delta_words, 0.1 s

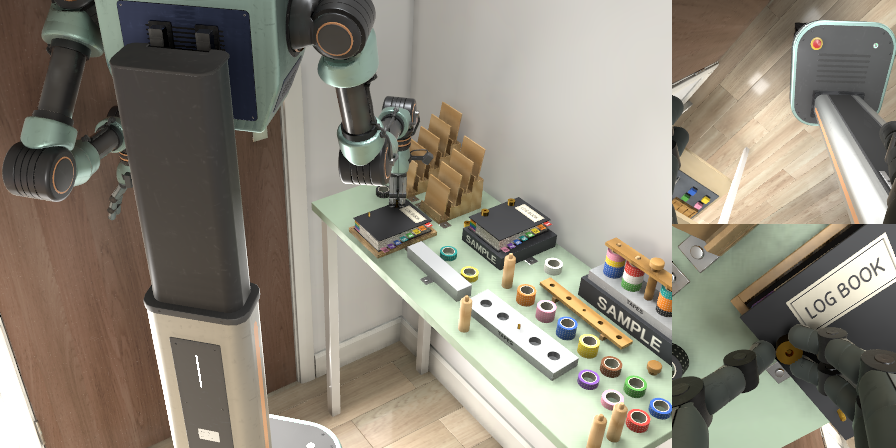R 129 1146 1695, 0 100 -5, -2 -5 -100, 9, tips 0 -15 146, 12 11 146, -12 11 146. L -447 1067 1525, -1 100 0, 96 1 -27, 126, tips 0 75 145, 12 -74 147, -12 -74 147. Base. Camera 1206, -1 58 81, 100 2 0

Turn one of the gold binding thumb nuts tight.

R near 1 ccw 2 tipright 1 close 9t500505498i500499499m500499499 L right 0 B500500500
